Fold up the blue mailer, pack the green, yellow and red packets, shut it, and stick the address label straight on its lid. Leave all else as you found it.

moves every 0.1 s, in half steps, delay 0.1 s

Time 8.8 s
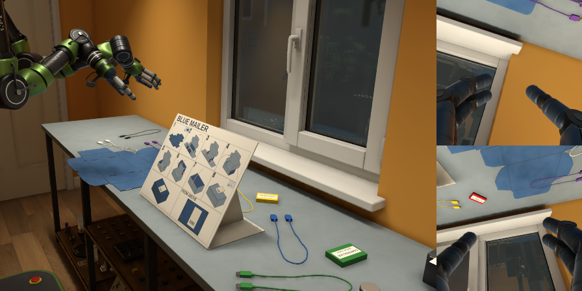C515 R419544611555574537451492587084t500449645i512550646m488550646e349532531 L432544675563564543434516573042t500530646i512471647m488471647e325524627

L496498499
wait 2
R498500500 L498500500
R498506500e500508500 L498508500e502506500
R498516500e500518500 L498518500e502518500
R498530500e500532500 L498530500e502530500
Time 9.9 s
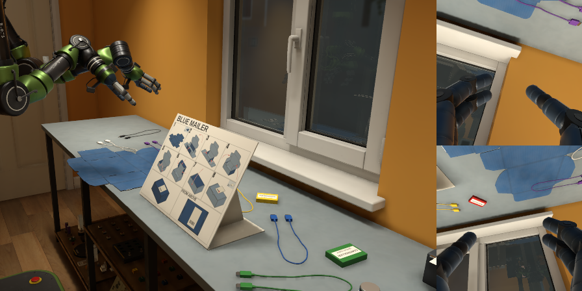C515 R419551612555574537451492587084t500449645i512550646m488550646e349540531 L432552675563564543434516573042t500530646i512471647m488471647e324532627

R498564498e498558498 L498564498e500558500
R498562500e500558498 L498562498e502558500
R498558500e500558500 L498560498e502558500
R498556500e500558502 L498556500e502558500
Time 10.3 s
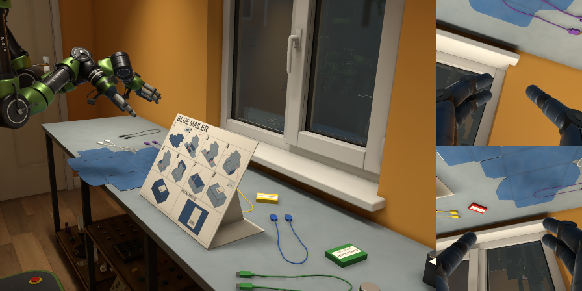C515 R419561611555574537452492587084t500449645i512550646m488550646e349549530 L432562675563564543434516573042t500530646i512471647m488471647e324541627

R498556500e500558500 L498556500e502558500
R498554500e500558502 L498554500e502556500
R498556500e500558500 L498556500e502556500
R498554500e500558502 L498554500e502556500
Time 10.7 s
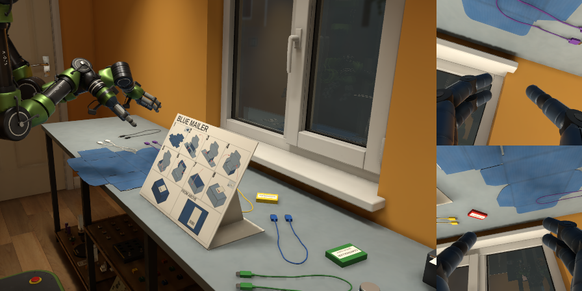C515 R419570611555574537451492587084t500449645i512550646m488550646e349558530 L432571675563564543434516573042t500530646i512471647m488471647e324550627

R498556500e500558500 L498556500e502556500
R498556500e500558500 L498556500e502556500
R498554500e500558500 L498554500e502556500
R498556500e500558500 L498556500e502556500
